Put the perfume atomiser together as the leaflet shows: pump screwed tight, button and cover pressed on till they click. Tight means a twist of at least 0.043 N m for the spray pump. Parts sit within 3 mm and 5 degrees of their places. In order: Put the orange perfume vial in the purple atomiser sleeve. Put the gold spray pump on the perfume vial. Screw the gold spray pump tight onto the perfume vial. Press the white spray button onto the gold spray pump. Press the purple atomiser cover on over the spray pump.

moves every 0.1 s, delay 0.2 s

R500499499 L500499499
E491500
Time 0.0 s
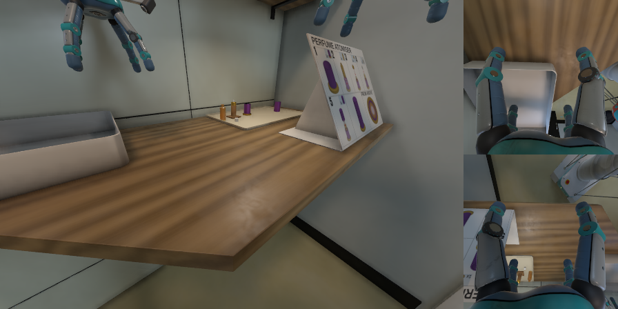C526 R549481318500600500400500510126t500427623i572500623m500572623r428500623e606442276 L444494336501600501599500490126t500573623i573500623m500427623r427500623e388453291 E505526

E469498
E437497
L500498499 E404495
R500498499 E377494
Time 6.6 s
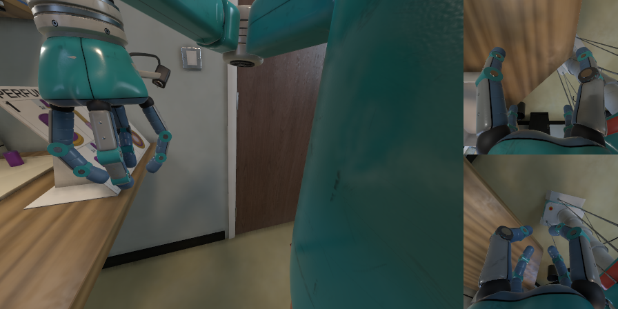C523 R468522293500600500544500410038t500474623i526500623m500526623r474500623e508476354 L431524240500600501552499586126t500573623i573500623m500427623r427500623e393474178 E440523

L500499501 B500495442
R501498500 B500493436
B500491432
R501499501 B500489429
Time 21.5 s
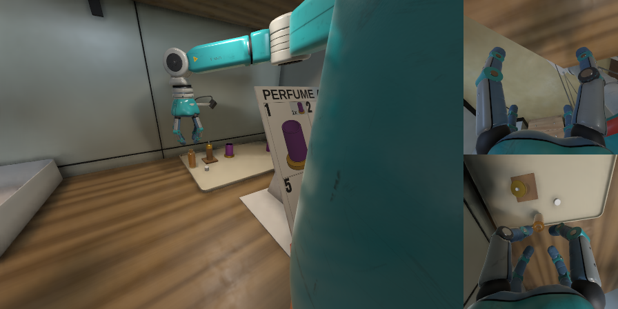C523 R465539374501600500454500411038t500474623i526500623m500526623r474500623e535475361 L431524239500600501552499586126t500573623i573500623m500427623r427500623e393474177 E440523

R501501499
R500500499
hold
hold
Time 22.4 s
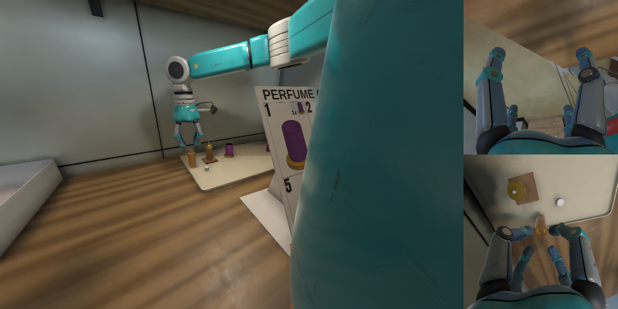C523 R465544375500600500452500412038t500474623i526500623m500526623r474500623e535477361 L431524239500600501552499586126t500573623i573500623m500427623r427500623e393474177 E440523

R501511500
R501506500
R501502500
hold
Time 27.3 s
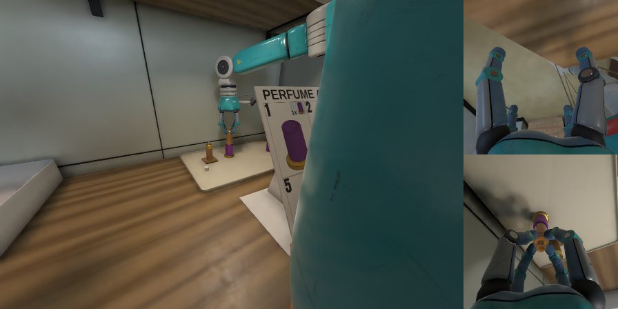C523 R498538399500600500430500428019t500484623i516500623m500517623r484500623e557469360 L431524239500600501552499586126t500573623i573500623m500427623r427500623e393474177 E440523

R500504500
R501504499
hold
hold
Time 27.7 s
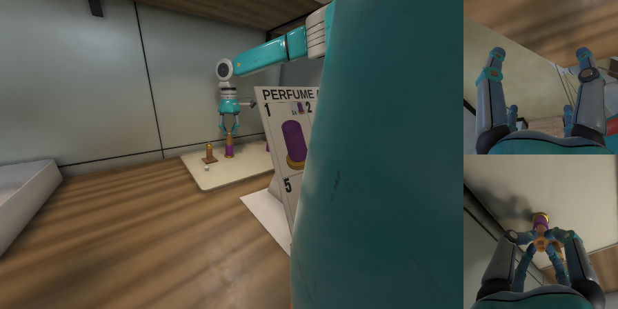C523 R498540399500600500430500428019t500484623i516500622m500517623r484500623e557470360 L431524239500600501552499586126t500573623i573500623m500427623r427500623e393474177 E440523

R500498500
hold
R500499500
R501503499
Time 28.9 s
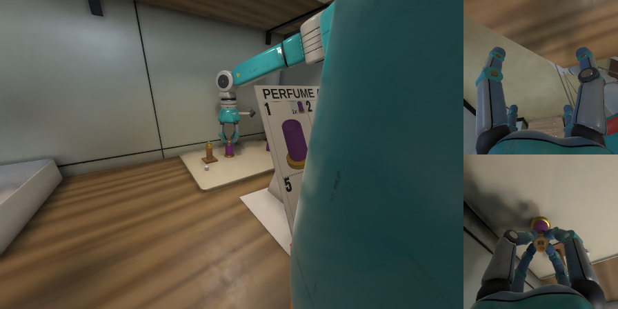C523 R498548399500600500430500428019t500484623i516500622m500517623r484500623e555472361 L431524239500600501552499586126t500573623i573500623m500427623r427500623e393474177 E440523

hold
Rt500510495i486500494m500485493r514500493
Rt500503498i495500498m500495498r505500498
Rt500499500i501500500m500501500r499500500
Rt500498500i502500500m500502500r498500500
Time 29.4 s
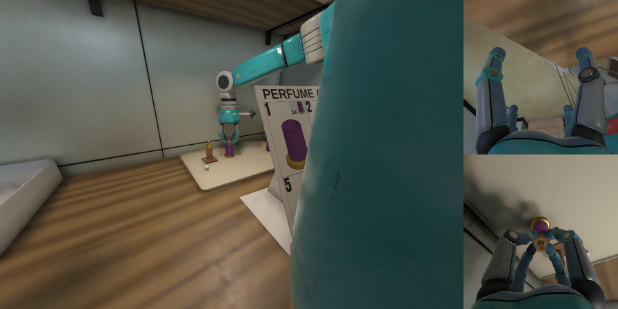C523 R498548399500600500430500428019t500484623i516500623m500517623r484500623e555472361 L431524239500600501552499586126t500573623i573500623m500427623r427500623e393474177 E440523

Rt500497500i503500500m500503500r497500500
Rt500496499i504500499m500505500r495500500
Rt500495500i505500500m500507501r493500501
Rm500504500r492500501
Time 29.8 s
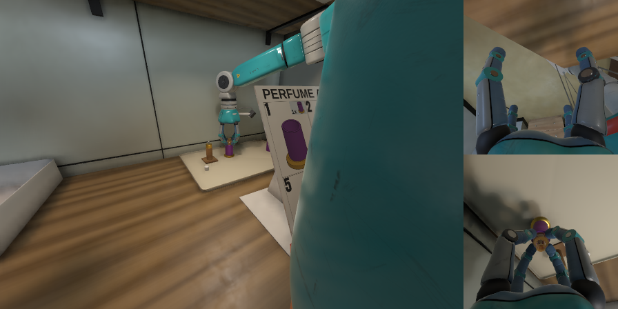C523 R498548399500600500430500428025t500481623i519500623m500519623r482500622e555472361 L431524239500600501552499586126t500573623i573500623m500427623r427500623e393474177 E440523

Rr492500502
Rr492500502
R500500500r498500501
Rr501500500
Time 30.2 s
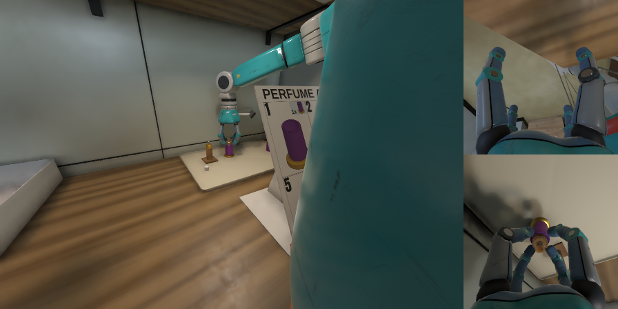C523 R498548399500600500430500428033t500477623i523500623m500524623r475500623e555472361 L431524239500600501552499586126t500573623i573500623m500427623r427500623e393474177 E440523

Rr503500500
R501497500
R501490500
R500482499t500499500i501500500m500501501r499500500
R498477498r499500500
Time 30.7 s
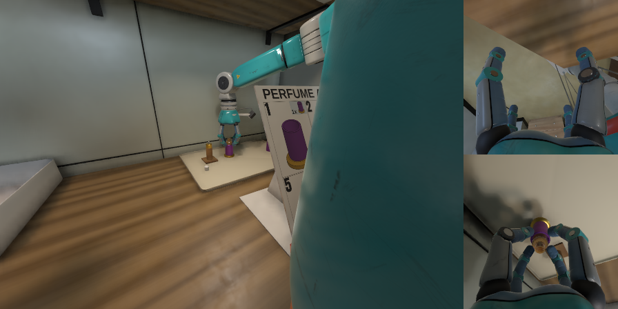C523 R498547399500600500430500428034t500476623i524500623m500524623r476500623e555472360 L431524239500600501552499586126t500573623i573500623m500427623r427500623e393474177 E440523

R494477496500499500500
R482481489500497500500
R471487481500495500500
R464494477500494500500
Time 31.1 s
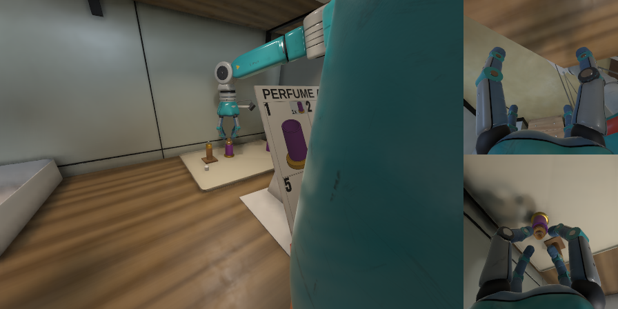C523 R496539398500600500431500428036t500475623i524500623m500525624r475500623e555469360 L431524239500600501552499586126t500573623i573500623m500427623r427500623e393474177 E440523

R466499478500495500500
R476504485500496500500
R488506492500496500500
R495505496
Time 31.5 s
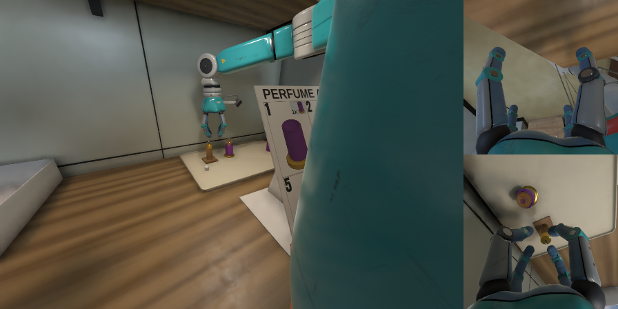C523 R481538389500600500437500422036t500475623i525500623m500525624r475500623e547471361 L431524239500600501552499586126t500573623i573500623m500427623r427500623e393474177 E440523

R499503498
hold
R501500500
hold
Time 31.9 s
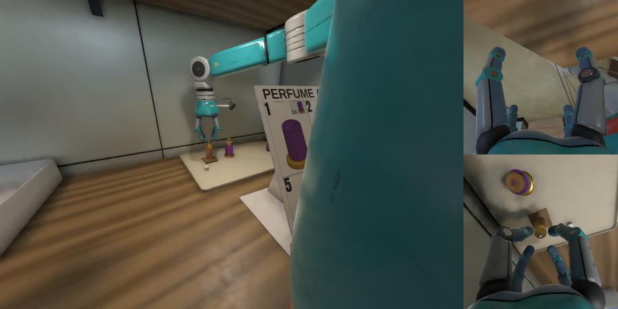C523 R479540387500600500439500421036t500475623i525500623m500525624r475500623e545472362 L431524239500600501552499586126t500573623i573500623m500427623r427500623e393474177 E440523

hold
hold
R501503500
R501508500
R501511499
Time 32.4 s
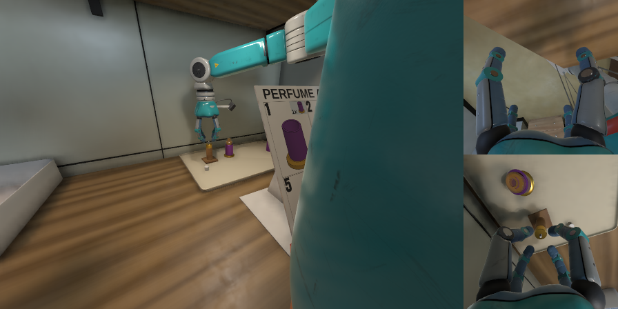C523 R479540388500600500439500421036t500475623i525500623m500525624r475500623e545473362 L431524239500600501552499586126t500573623i573500623m500427623r427500623e393474177 E440523

R501510499
R501507499500500501500
R500504500
hold
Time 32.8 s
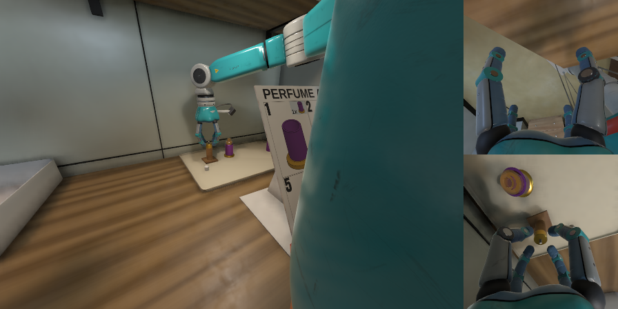C523 R479546388500600500439500421036t500475623i525500623m500525624r475500623e545475362 L431524239500600501552499586126t500573623i573500623m500427623r427500623e393474177 E440523

hold
R501499499t500504500i496500500m500495500r505500500
Rt500505500i495500500m500494500r506500500
Rt500505500m500494500
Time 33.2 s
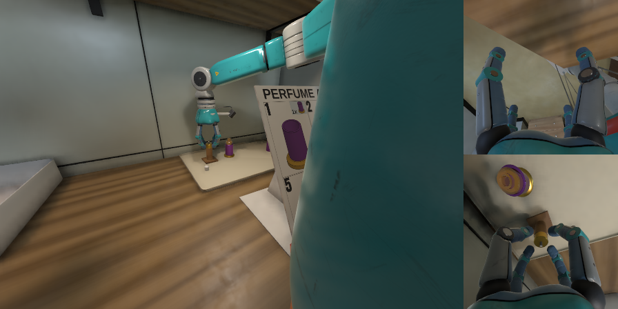C523 R479546388499600500439499421034t500476623i524500623m500524624r476500623e545475362 L431524239500600501552499586126t500573623i573500623m500427623r427500623e393474177 E440523

Rt500505500i495500500m500494499r506500499
Rt500505500i495500500m500494499r506500499
Rt500505500i495500500m500494500r505500500
Rt500500499i495500500m500499500r500500501
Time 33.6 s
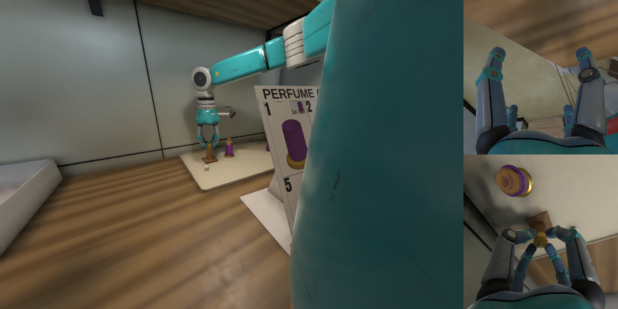C523 R479546388500600500439499421021t500483623i518500623m500517623r483500623e545475362 L431524239500600501552499586126t500573623i573500623m500427623r427500623e393474177 E440523

Rt500503498i495500498m500495497r505500498
Rt500510495i487500493m500485492r514500492
Rt500516492i480500488m500478487r522500487
Rt500512494i484500491m500483491r517500490
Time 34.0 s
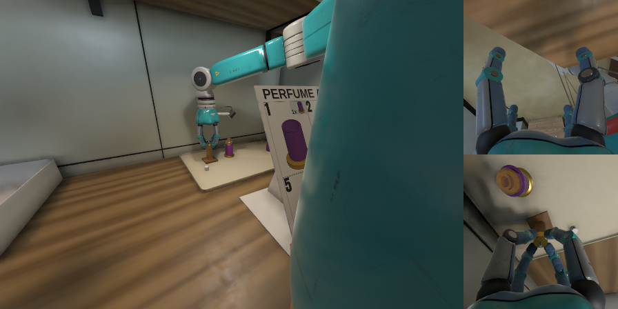C523 R479546388499600500439499421018t500484623i516500623m500516623r484500623e545475362 L431524239500600501552499586126t500573623i573500623m500427623r427500623e393474177 E440523

Rr516500491
hold
hold
R500489499
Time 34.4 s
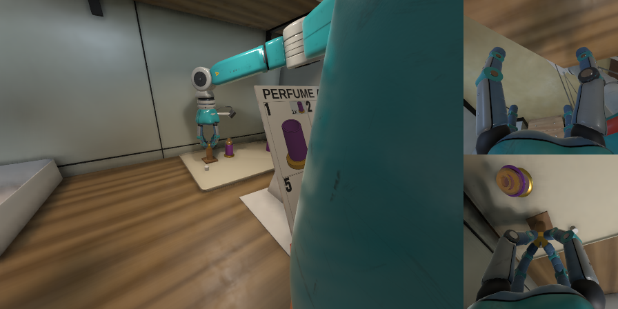C523 R479546388500600500439499421017t500485623i515500623m500515623r485500622e545475362 L431524239500600501552499586126t500573623i573500623m500427623r427500623e393474177 E440523

R500479500
R501471500
R501469500500497500500
R502474500500486500500
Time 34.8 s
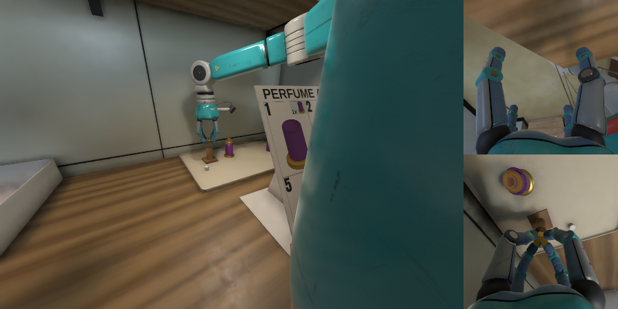C523 R479537388499600500439500420017t500485623i515500623m500515623r485500622e546472361 L431524239500600501552499586126t500573623i573500623m500427623r427500623e393474177 E440523

R503482501500473500500
R506487503500464500500
R508489505500459500500
R510491505500455500500t500512494i483500491m499482490r517500491
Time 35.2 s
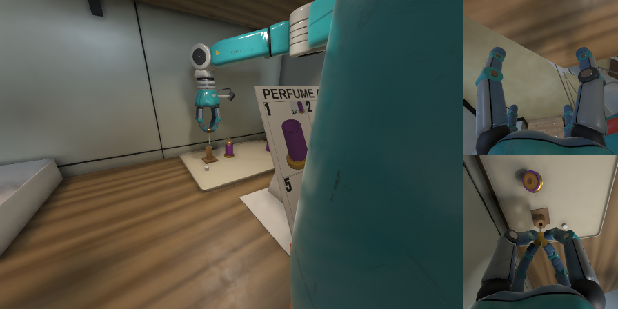C523 R481530389499600500478500402017t500485623i515500623m500515623r485500622e547469361 L431524239500600501552499586126t500573623i573500623m500427623r427500623e393474177 E440523

R511492506500452500500t500513493i481500489m499480488r520500489
R512493506500449500500t500515492i479500487m499477486r522500487
R512494506500447500500t500516491i478500486m499477486r523500486
R512495506500446500500m499477486
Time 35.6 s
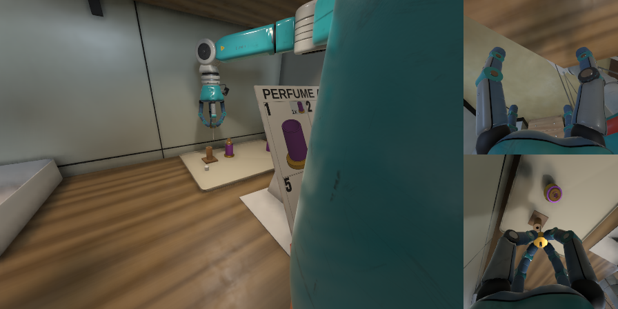C523 R485528391500600500549500413017t500485622i515500622m500515623r485500622e551468361 L431524239500600501552499586126t500573623i573500623m500427623r427500623e393474177 E440523

R512496507500446499500i478500487m499477486e505495499
R512497506500447499500
R512497507499447500500
R513498507499448500500
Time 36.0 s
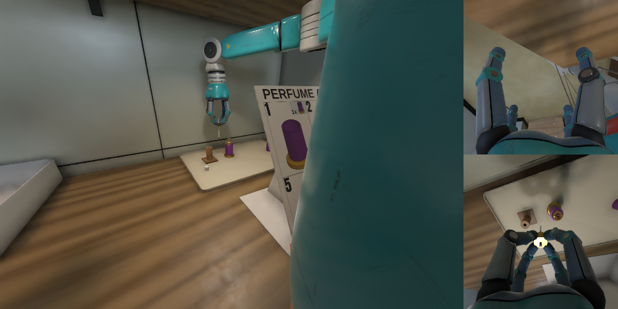C523 R490527394500600500596500474017t500485622i515500622m500515623r485500622e554466360 L431524239500600501552499586126t500573623i573500623m500427623r427500623e393474177 E440523

R513499507500450500500
R512500506500454501500
R512501506500459500500
R510503505500465500500
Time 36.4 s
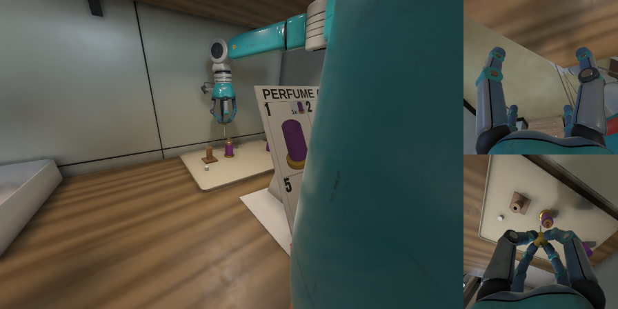C523 R495527397500600500593500537017t500485622i515500622m500515623r485500622e557466360 L431524239500600501552499586126t500573623i573500623m500427623r427500623e393474177 E440523

R508504504499471500500
R505504502499483500500t500513493i482500490m499480489r520500489
R502502501t500511495i485500492m499483491r516500491
R501501500m499483491
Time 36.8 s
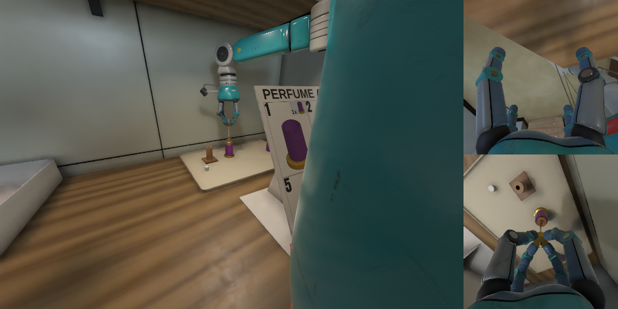C523 R498529399500600500570500571017t500485622i515500622m500515623r485500622e558467360 L431524239500600501552499586126t500573623i573500623m500427623r427500623e393474177 E440523

Rm499483491
Rm499483491
Rm499483491
R500499499m499484491
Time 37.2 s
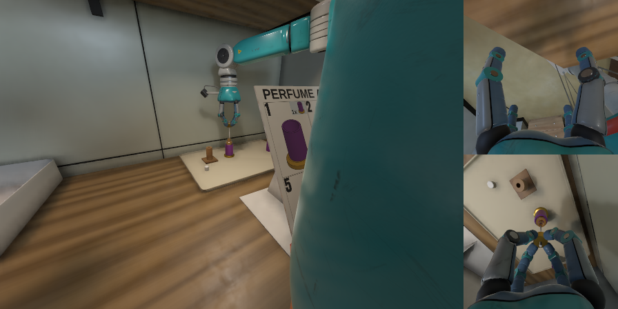C523 R498530399500600500570500571017t500484623i515500622m500515623r485500622e558467360 L431524239500600501552499586126t500573623i573500623m500427623r427500623e393474177 E440523

Rm498484491
Rm498484491
Rm498483491
R501499500501500501500m498483491
R500498500501500502500m498484491
R500498501m498484491
R500498500500500501500m498484491
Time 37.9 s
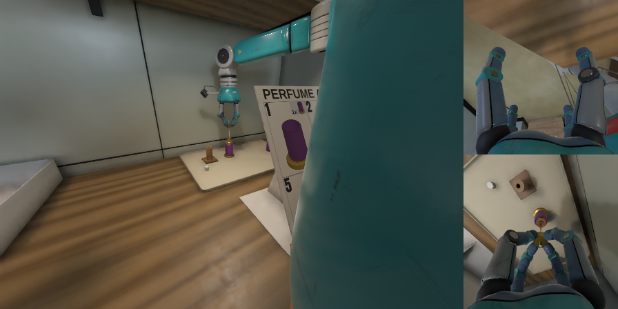C523 R498530399499600500570501571017t500484623i515500622m500515623r485500622e559467359 L431524239500600501552499586126t500573623i573500623m500427623r427500623e393474177 E440523

R501501500m498484491
R501504500m498484491
R501509499m498484491
R501513499m498484491
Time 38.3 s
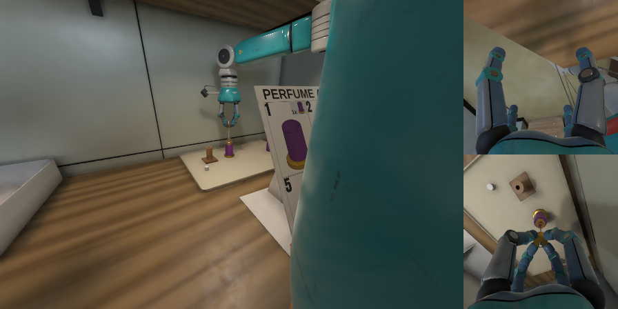C523 R498531399498600500570501571017t500484623i515500622m500515623r485500622e559467359 L431524239500600501552499586126t500573623i573500623m500427623r427500623e393474177 E440523

R501515499m498484491
R501516500m498484492
R500514500m498484492
R501509499m498484492
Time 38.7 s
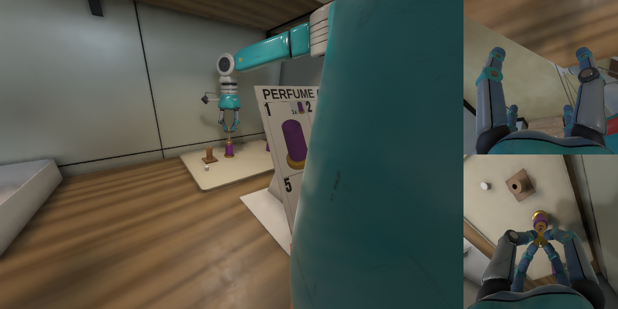C523 R498538399498600500570501571017t500484623i515500622m500515623r485500622e558470360 L431524239500600501552499586126t500573623i573500623m500427623r427500623e393474177 E440523

R501505499m498483491
R501502500m498483491
Rm498483491
Rm498483491
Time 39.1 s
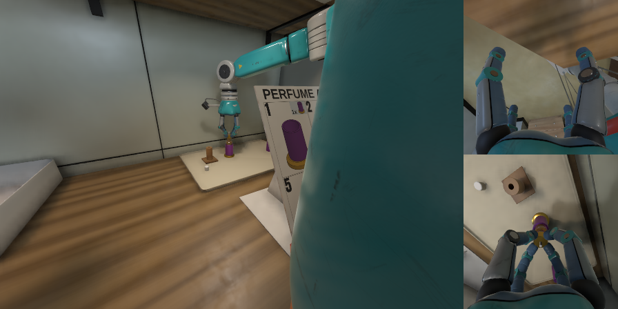C523 R498541399498600500570501571017t500485623i515500622m500515623r485500622e558471360 L431524239500600501552499586126t500573623i573500623m500427623r427500623e393474177 E440523

Rm498483491
Rm498483491
Rm498483491
R500499499m498483491
Rm498483491
R500500499m498483491
R501501500m498483491
R501502500m498483491
R501502500m498483491
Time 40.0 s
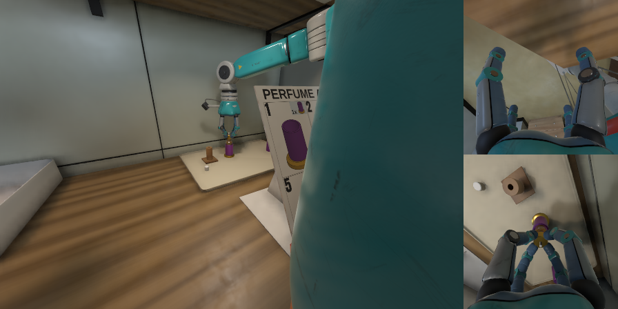C523 R498541399498600500570501571017t500485623i515500622m500515623r485500622e558471360 L431524239500600501552499586126t500573623i573500623m500427623r427500623e393474177 E440523

R500502499t499512494m497483491
R500501499m497483491
R501501499m497483491
Rm497483491
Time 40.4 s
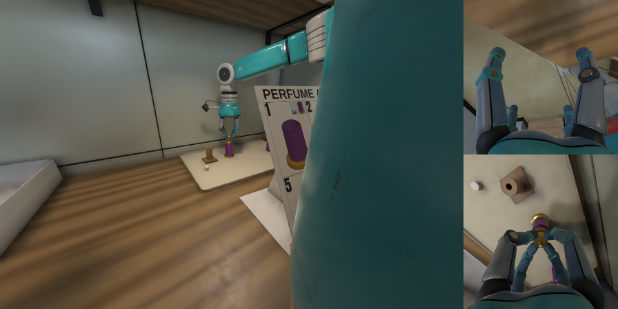C523 R498542399498600500570501571017t500485623i515500622m500515623r485500622e558472360 L431524239500600501552499586126t500573623i573500623m500427623r427500623e393474177 E440523

Rt499512493i484500491m497482490r518500490
Rt499514492i481500490m497480489r520500489
Rt499515491i479500488m497478487r522500487
R501502500500504499500t499516491i478500487m497477486r523500486
R501504500500512500500m497477486
R501505499499525500500m497477486
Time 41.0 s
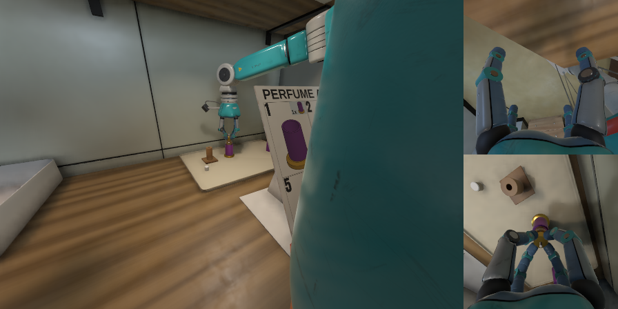C523 R498543399498600501572501570017t500485622i515500622m500515623r485500622e558472360 L431524239500600501552499586126t500573623i573500623m500427623r427500623e393474177 E440523

R501505499499541500500m497477486
R501505500499551500500m497477486e498498500
R501504499499555500500m497477486
R501504499499555499500t499516491m497477486
